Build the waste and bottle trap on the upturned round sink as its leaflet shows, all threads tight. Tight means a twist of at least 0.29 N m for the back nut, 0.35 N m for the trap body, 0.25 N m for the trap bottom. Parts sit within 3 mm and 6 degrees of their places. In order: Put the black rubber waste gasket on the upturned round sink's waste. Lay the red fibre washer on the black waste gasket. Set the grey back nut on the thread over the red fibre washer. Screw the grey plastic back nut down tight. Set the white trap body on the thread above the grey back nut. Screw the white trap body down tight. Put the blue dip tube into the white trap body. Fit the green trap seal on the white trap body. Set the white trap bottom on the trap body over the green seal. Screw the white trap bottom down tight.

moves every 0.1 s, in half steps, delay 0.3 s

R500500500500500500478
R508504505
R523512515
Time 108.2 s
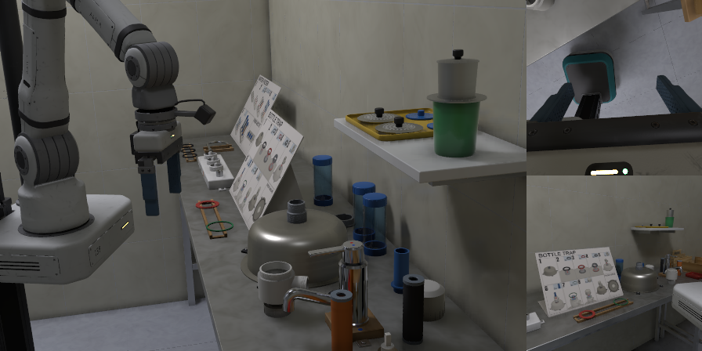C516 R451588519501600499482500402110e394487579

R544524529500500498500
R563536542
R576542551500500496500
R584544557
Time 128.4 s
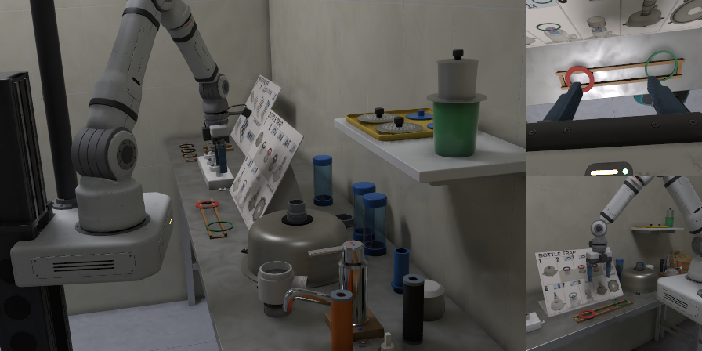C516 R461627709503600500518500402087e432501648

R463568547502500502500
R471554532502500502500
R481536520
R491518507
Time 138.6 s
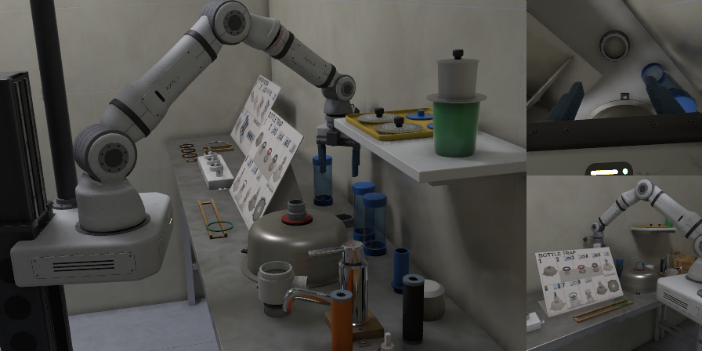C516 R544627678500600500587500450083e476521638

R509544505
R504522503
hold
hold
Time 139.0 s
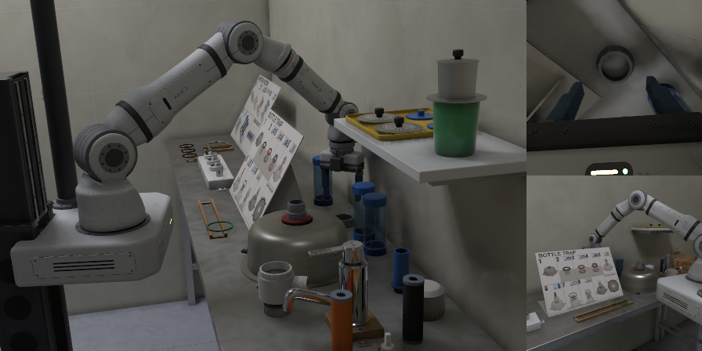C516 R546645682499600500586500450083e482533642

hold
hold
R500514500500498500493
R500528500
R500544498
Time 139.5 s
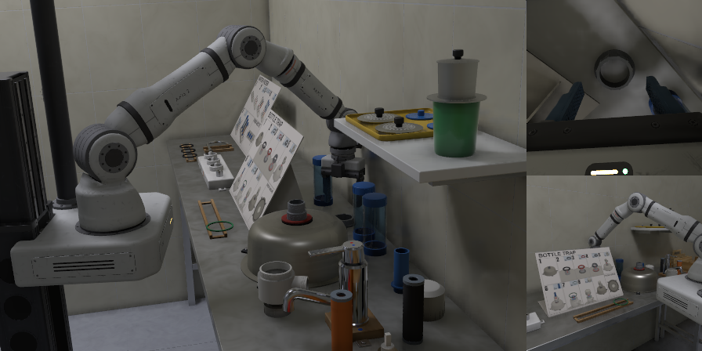C516 R547648682500600500586500450083e483535643

R500548498
R500542500
R500530500
R500516500
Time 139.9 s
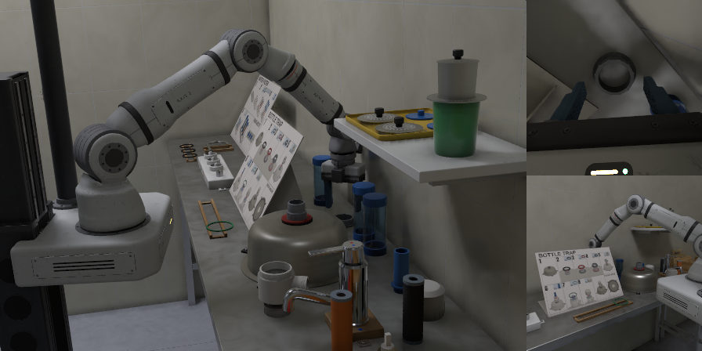C516 R547653682500600500587500451076e484538644

hold
hold
R498500500
R498500500500500500469
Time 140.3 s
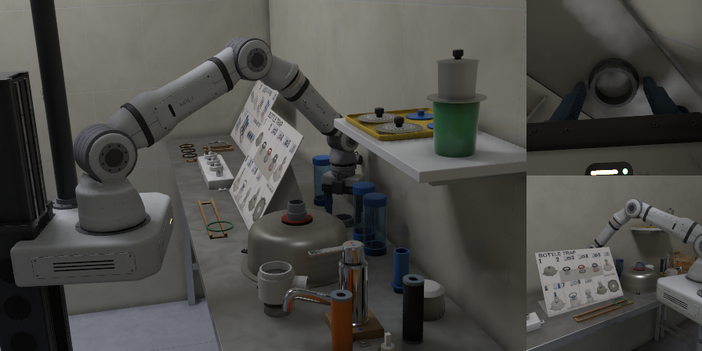C516 R547660682500600500587500450076e486542645

hold
R500500500
hold
hold
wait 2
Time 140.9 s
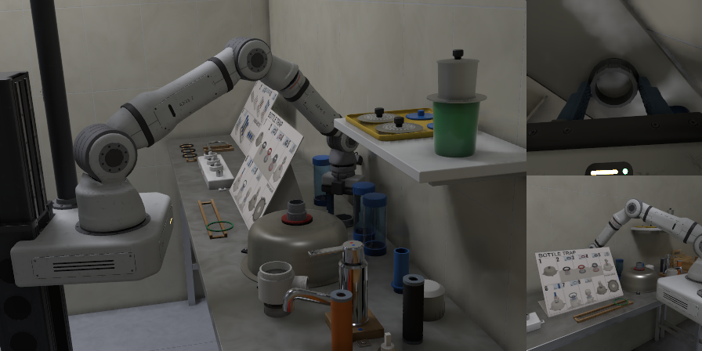C516 R547660682500600500587500450059e486542645

hold
R500482500
R500462500
R500440500
R500430500
R498436500
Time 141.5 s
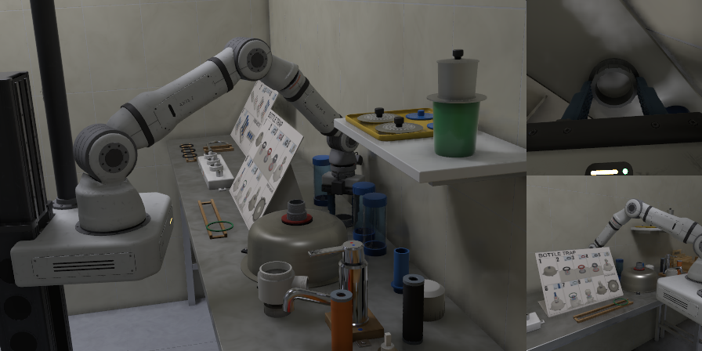C516 R547659682500600500587500450056e486542645

R496448497
R491442491
R488428482
R486412474
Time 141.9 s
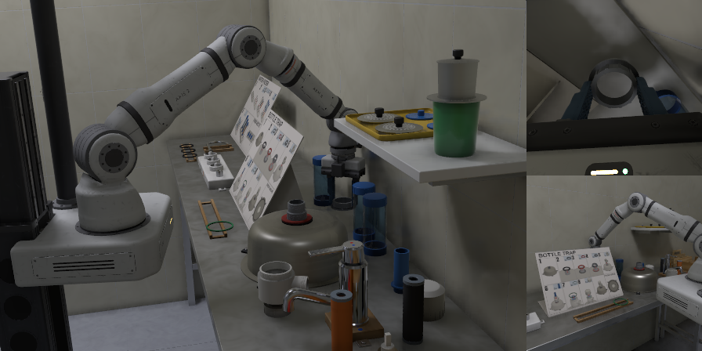C516 R547645682500600500587500450056e482532642

R489408466
R491410452
R491420438500494500500
R487438423500468500500
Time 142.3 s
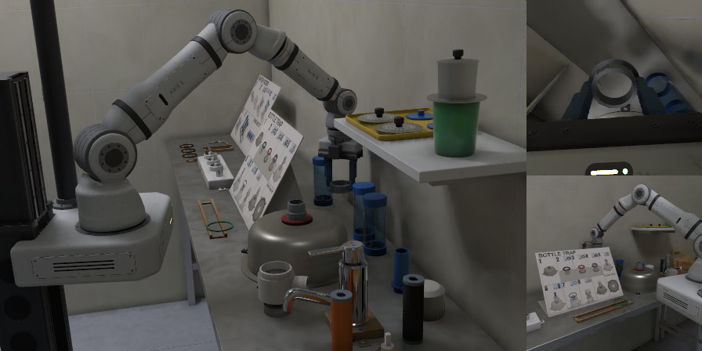C516 R545632679500600500587500451056e477524638

R482458413500440500500
R474476412500422502500
R470488415500414502500
R465498420500410500500
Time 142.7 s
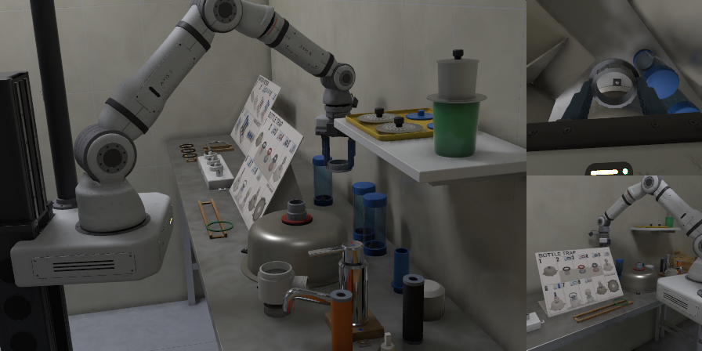C516 R542615666500600501591500459056e470511629

R464504424500410500500
R462506428500410500500
R459508430500408500500
R455510429500408500500
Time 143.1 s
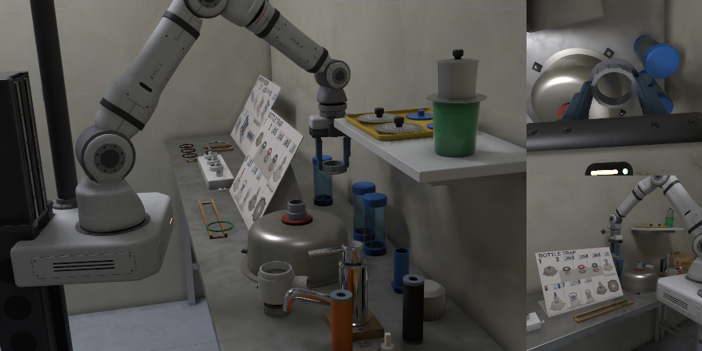C516 R536612649500600501599500517056e464503619

R454510427500410500500
R452510427500416500500
R451510431500424500500
R459510446500444500500
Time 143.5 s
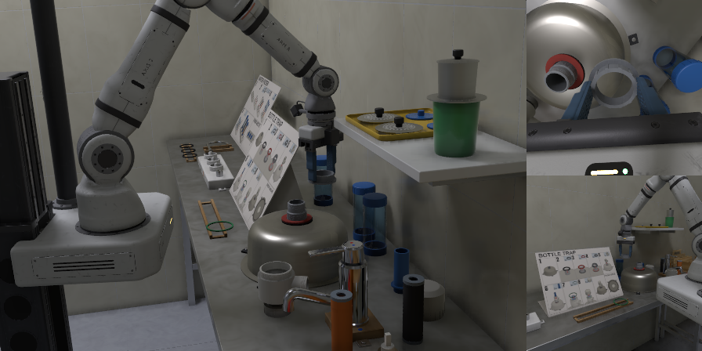C516 R527614634500600501567499574056e458498612

R473508464498466500500
R486504482498484500500
R495500493
hold
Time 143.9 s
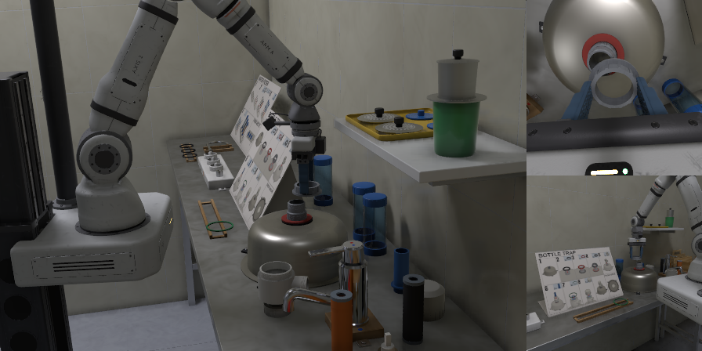C516 R518617620500600501521499598056e452494606

hold
R490502503
R479506503
R477514503
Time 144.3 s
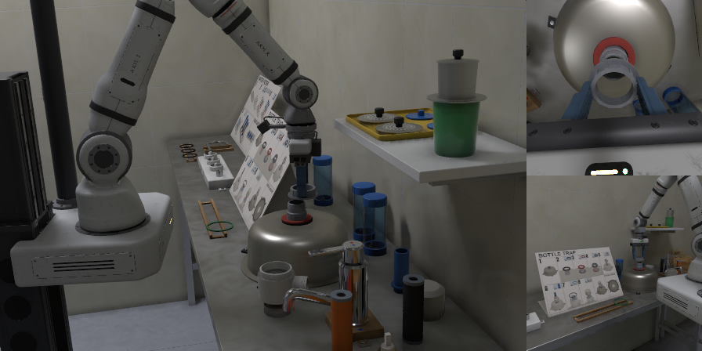C516 R516617617501600500514500599056e451493605

R486520502502500502500
R492528503
R498530502
R500530500
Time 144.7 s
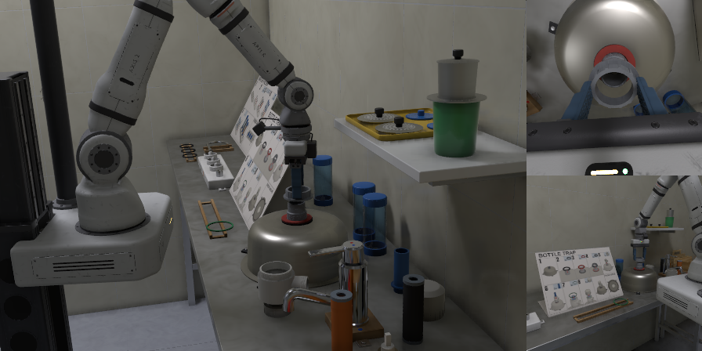C516 R513618618501600500514500599056e450493605

R500526500
R500522500
R500518500
hold
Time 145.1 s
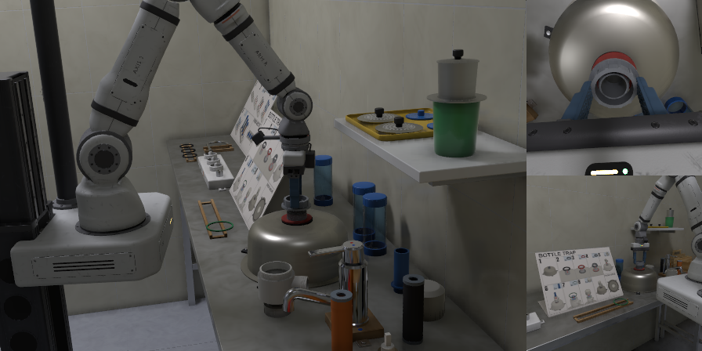C516 R512625618499600501514500599056e454495606

hold
R500504500498546500500
R500504500498592500500
R500504500498612500500
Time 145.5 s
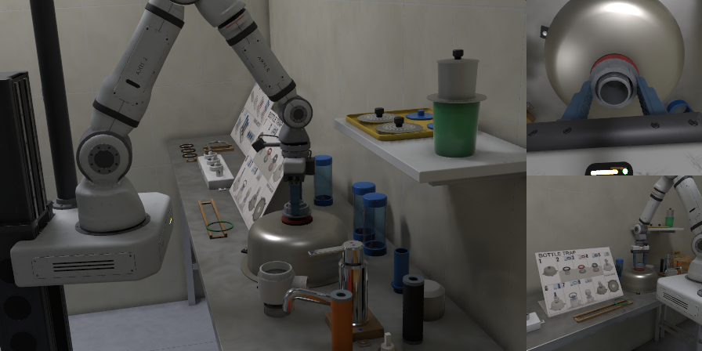C516 R512628618499600500514500599056e456496607

R500504500498614500500
R500504500498614500500
R500504500498614502500
R500502500496614501500
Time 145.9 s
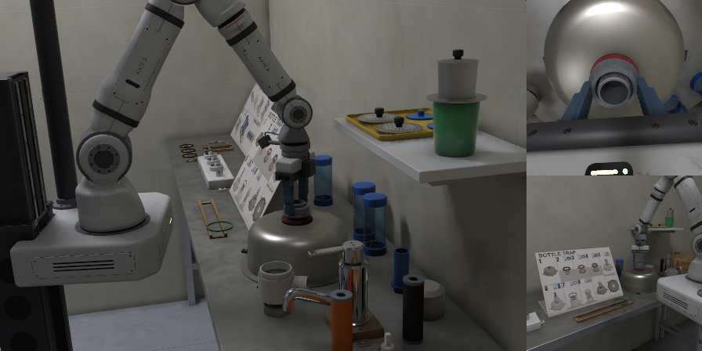C516 R512628618500600501560499580056e456496607

R498502500496614501500
R498502500498614502500
R498502500500614502500
R498502500500614502500
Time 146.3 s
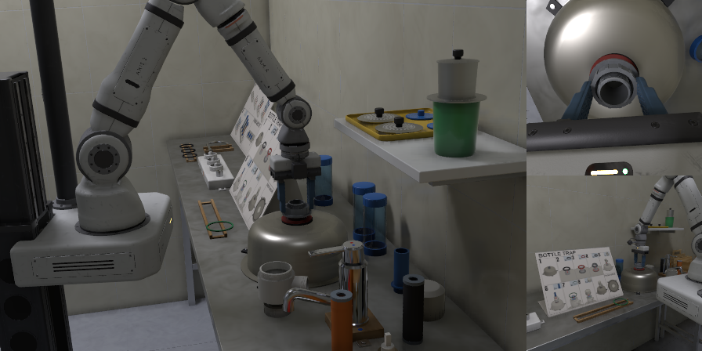C516 R512628618501600501599499511056e456496607

R498500500498612502500
R498500500498612502500
R498500500500614502500
R498500500500614502500
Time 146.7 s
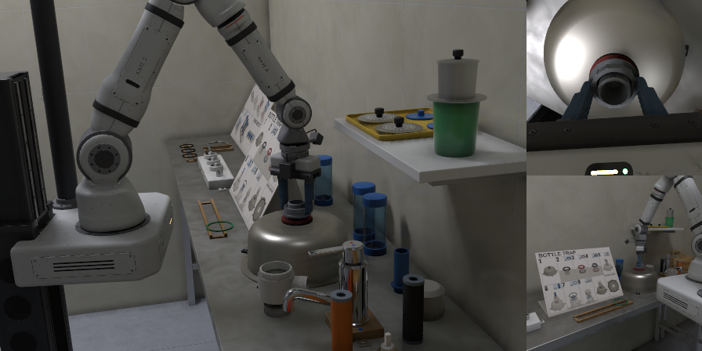C516 R512628618501600501569500427056e456496607

R498500502498612502500
R498500502498612502500
R498500502500614502500
R498500502498614502500
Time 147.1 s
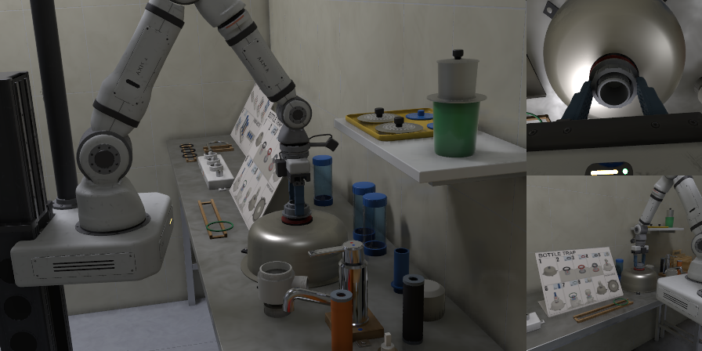C516 R512628618500600501494501400056e456496607

R498500502498612502500
R498500502498612502500
R498500502500612502500
R498500502500612502500
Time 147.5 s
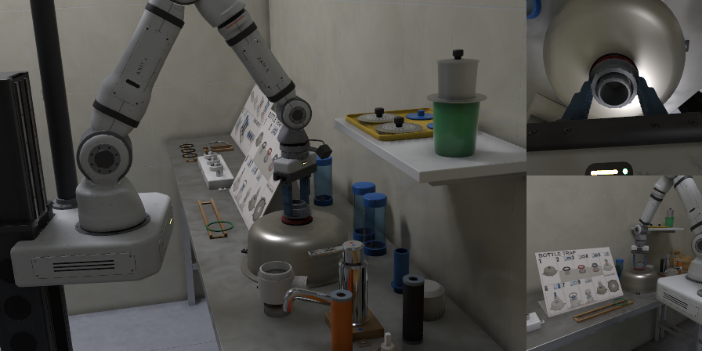C516 R512628618501600501430501428056e456496607

R498500502500614502500
R498500502500614502500
R498500502500612502500
R500500502500612502500
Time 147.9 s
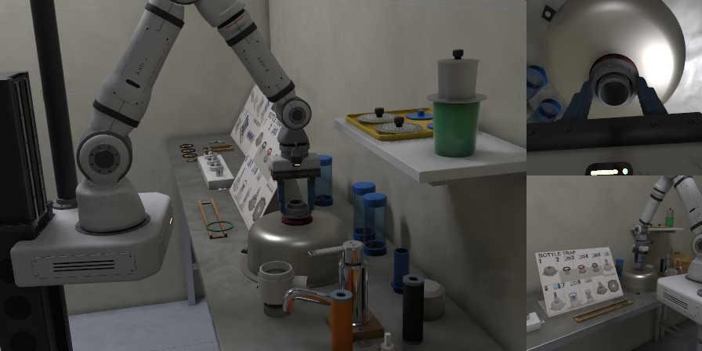C516 R512629618501600500400501501056e456496607

R500500502500606502500
R500498502500568502500
R500498502500526502500
hold
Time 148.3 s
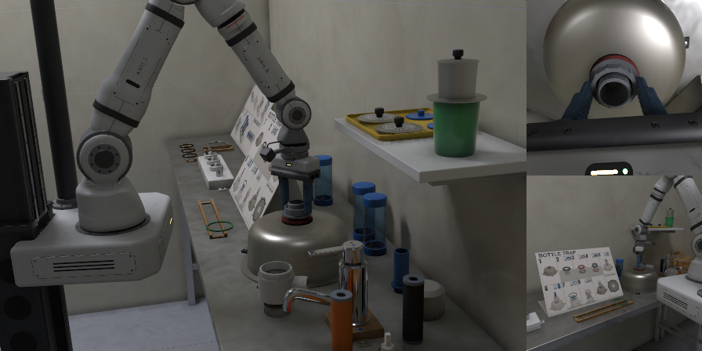C516 R512629618501600500432500573056e456496607

hold
R500498502500500502511
hold
hold
hold
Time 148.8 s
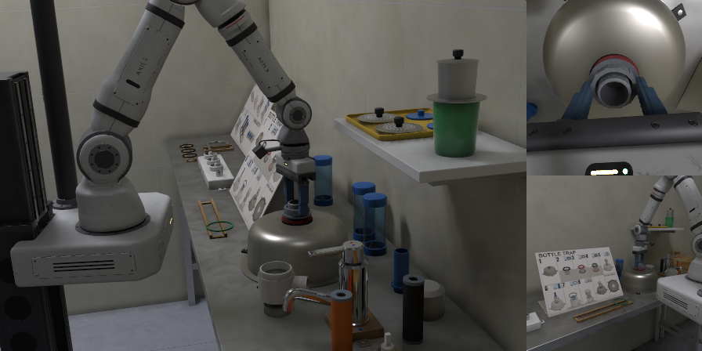C516 R512629618500600500457500590056e456496607

R500500500502492500500
R500500500502454500500
R498500498500412500500
R498500500500390500500
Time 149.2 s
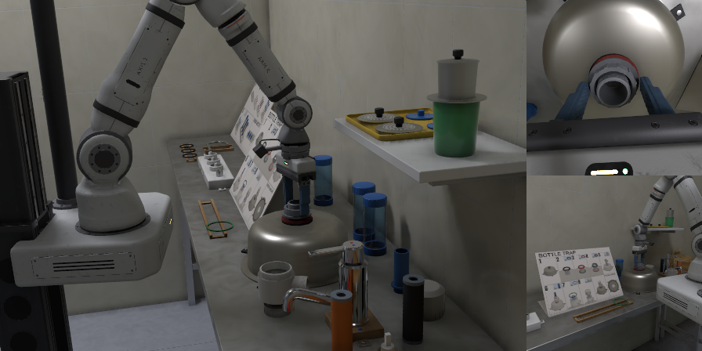C516 R512628618500600500457500590067e457496607

R500500500502386500500
R500500500502386500500
R500500500502386500500
R500500500502384500500
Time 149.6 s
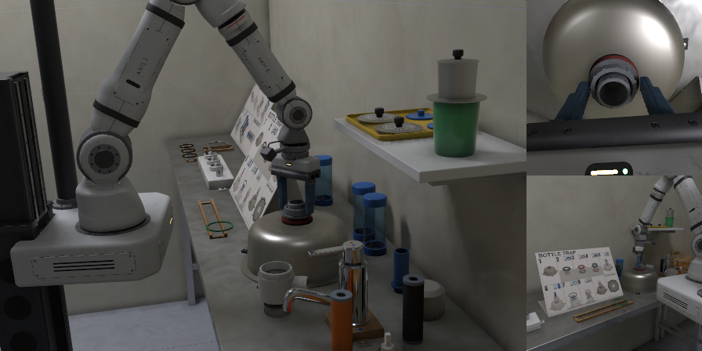C516 R512629618500600500418500557067e457496607

R500500500502384500500
R500500500500386500500
R500498500500386500500
R500498500502386500500
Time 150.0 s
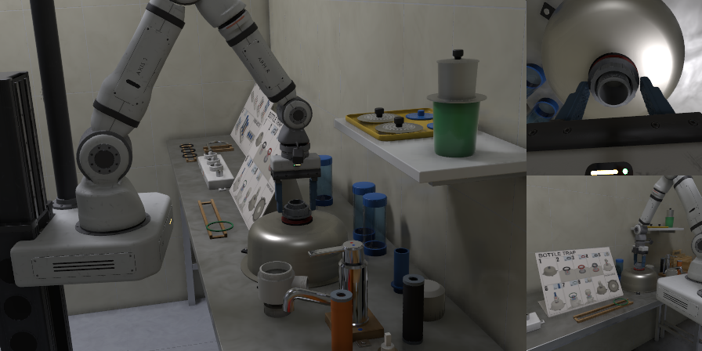C516 R512629618500600501402500478067e457496607

R500500500502386500500
R500500500502386500500
R498500500500386500500
R500500500502386500500
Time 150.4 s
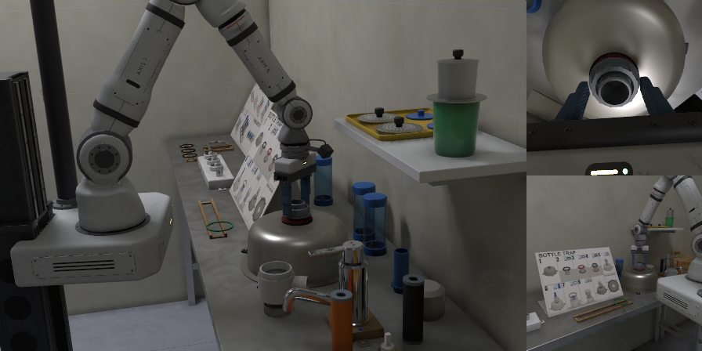C516 R512628618500600500450500413067e457496607

R500500500502386500500
R500500500502386500500
R500498500500384500500
R500498500500384500500
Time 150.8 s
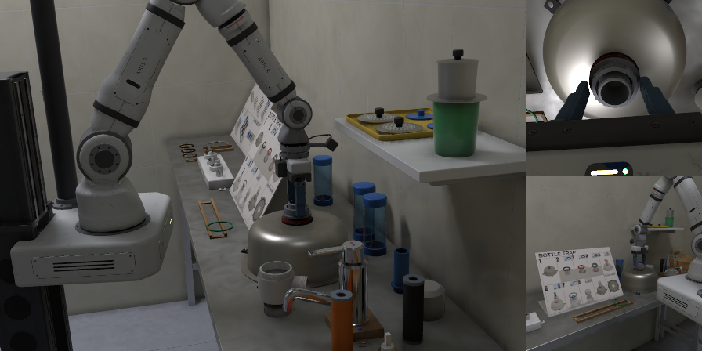C516 R512629618499600501539501408067e457496607

R500500500502386500500
R500500500502386500500
R500500498502386498500
R500500500502386498500
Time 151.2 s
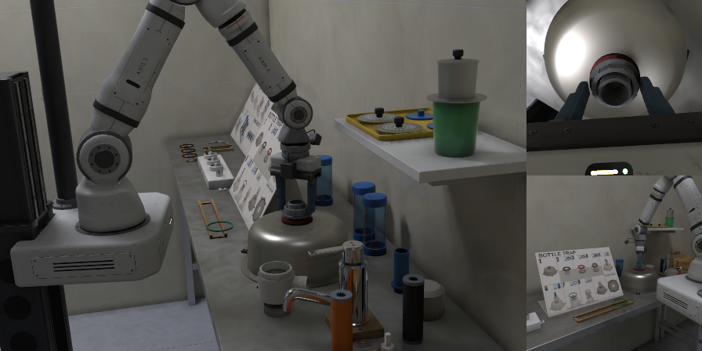C516 R512628618499600500595501467067e457496607

R498500500502394500500
R500500500500430500500
hold
hold
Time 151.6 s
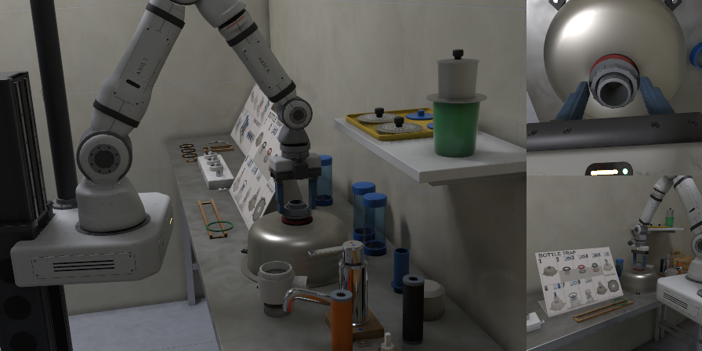C516 R512629618500600501593500538067e457496607

hold
R498500500500500500478
hold
R500498500
hold
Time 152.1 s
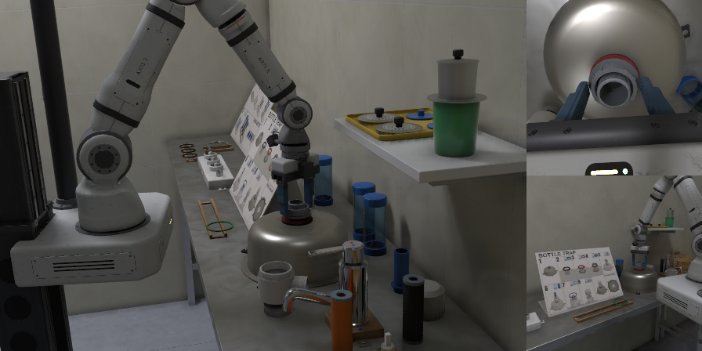C516 R512629618500600500577500564067e457496607

hold
hold
R500498500500526500500
R500500500500568500500
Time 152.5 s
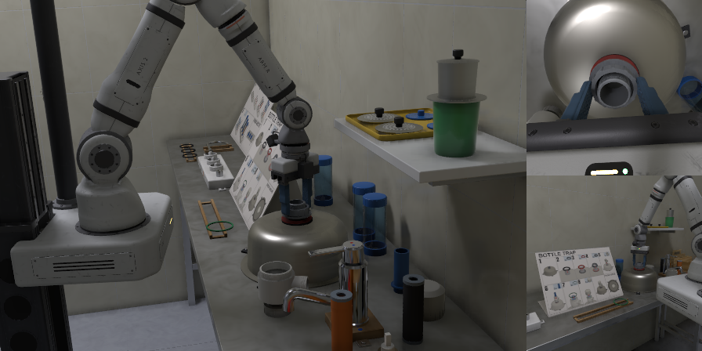C516 R512629618500600500577500564057e457496607

R500500500500602500500
R500500500498612500500
R500500500498614502500
R498500500498614502500
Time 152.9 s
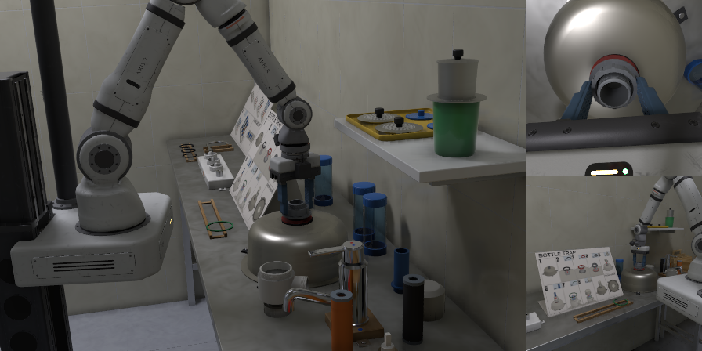C516 R512629618500600501593500537057e457496607

R498500500498614500500
R498500500498614500500
R498500500500616500500
R498500500498616502500
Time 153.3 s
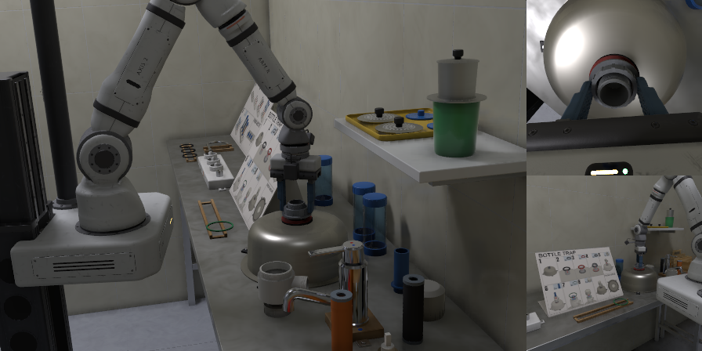C516 R512629618500600500590500457057e457496607

R498500500498614502500
R498500500498614500500
R498500500498614500500
R498500502498614502500
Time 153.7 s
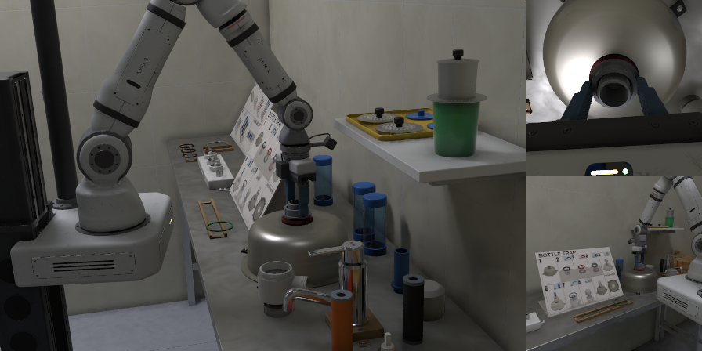C516 R512629618500600501520501402057e457497607

R498500502498614502500
R498500502498614502500
R498500502498616502500
R498500502498616502500
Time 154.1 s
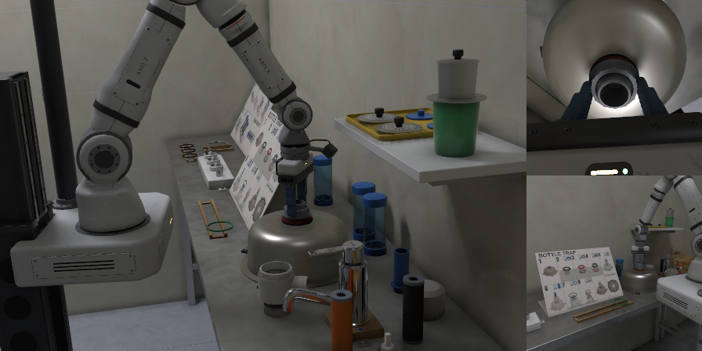C516 R512629618500600501450501413057e457497607

R498500502498614502500
R498500502497614504500
R498500502499614504500
R500500502500614502500
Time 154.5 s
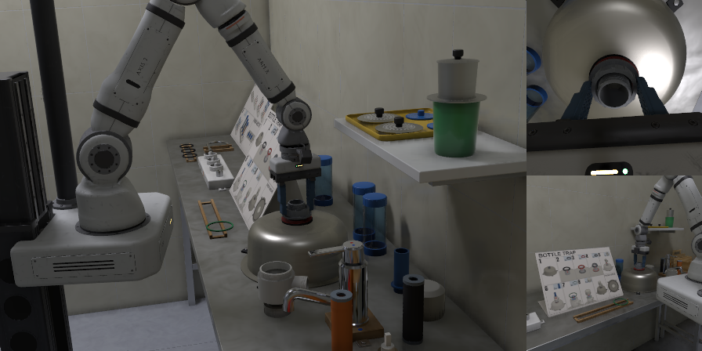C516 R512629618501600501401501488057e457496607

R500500502500614502500
R500500502500614502500
R500500502500590502500
R500500502500546500500
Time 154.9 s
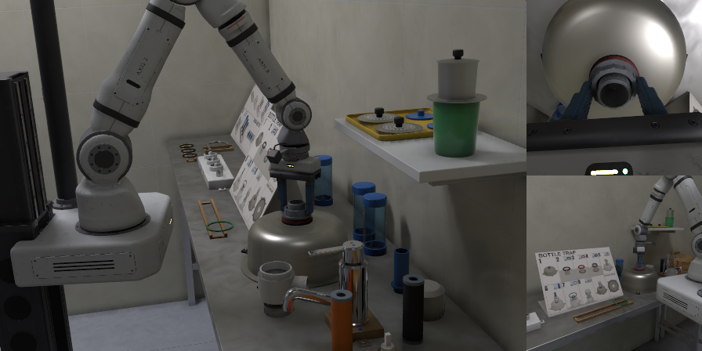C516 R512629618500600500418500557057e457496607

R500498502500514500500
hold
hold
R500498502500498500511
